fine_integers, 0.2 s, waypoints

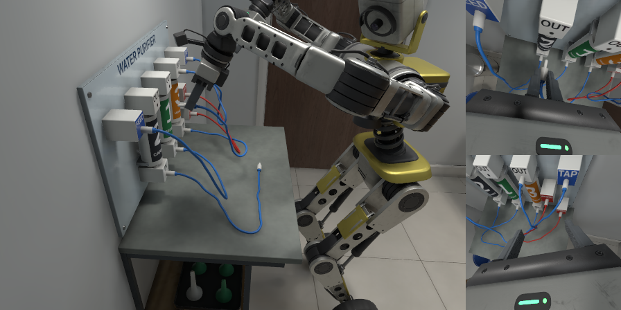R 454 -203 346, 65 16 -75, 24 -97 0, 82. L 586 140 299, 46 -8 -88, -16 -99 0, 13. Base. Camera 556 849 616, -9 -83 -55, -100 10 1
45439,-20327,34609,-28378,-3404,-10820,8242,58579,13997,29896,29961,-2430,7477,1288,0,0,0

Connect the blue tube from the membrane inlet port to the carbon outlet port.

45464,-20306,34622,-28378,-3403,-10820,8243,60091,13768,29896,29961,-2430,7472,0,17,0,0
